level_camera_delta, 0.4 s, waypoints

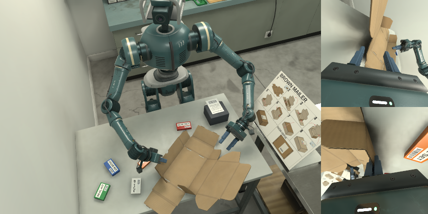R -75 1231 671, 62 76 16, -72 48 51, 3. L 261 1198 735, -68 41 -61, -66 -71 25, 55. Base. Camera 1284, -6 76 65, 100 8 0

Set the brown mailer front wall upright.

R500500500500500500498 L506512484482509508500 B500500500
